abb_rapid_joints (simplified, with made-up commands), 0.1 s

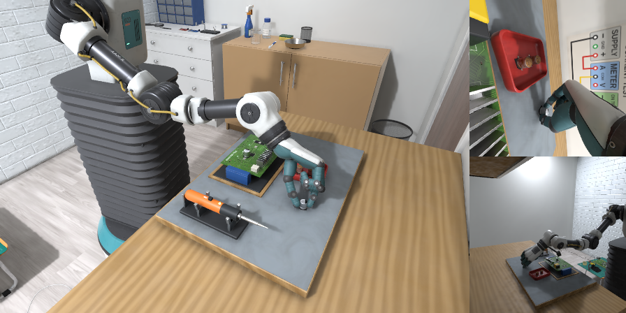R joints 57 2 54 -14 -56 -33, 749 -319 38, 22 -56 -80, 93 37 0, 6, tips 15 31 124, 16 59 126, 7 44 74, -9 41 66, -21 39 60. Torso joints 250. Base. Camera 788 -792 475, -32 75 -58, 92 38 -1
MoveAbsJ [56.8,1.8,54.0,-13.8,-55.5,-32.6], v10, fine, tool0;
g_MoveTo 5.8;
Set_thumb [14.9,30.9,124.3];
Set_index [15.9,59.3,125.9];
Set_middle [6.7,44.1,73.9];
Set_ring [-9.5,40.8,65.7];
Set_little [-20.9,39.2,59.7];
Set_torso [249.7];
Set_base [0.0,0.0,0.0];

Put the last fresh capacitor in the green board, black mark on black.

g_MoveTo 3.5;
Set_thumb [14.8,31.8,124.2];
Set_index [15.7,57.6,124.8];
Set_middle [6.7,44.1,74.0];
Set_little [-20.9,39.2,58.7];
Set_base [0.1,0.0,0.0];
